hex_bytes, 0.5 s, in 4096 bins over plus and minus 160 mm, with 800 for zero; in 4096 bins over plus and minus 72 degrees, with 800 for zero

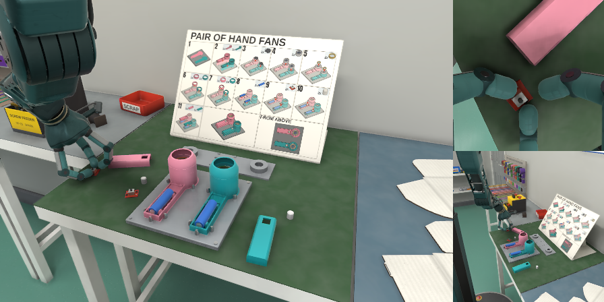R -306 415 604, 38 93 -2, 41 -18 -89, 23, tips 0 -21 136, 17 10 135, -17 10 136. Base. Camera 422, 0 51 86, 100 0 0

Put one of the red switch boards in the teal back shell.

7F47FC81A800800800E8680084F80D7D47E580982C7E5809800800800
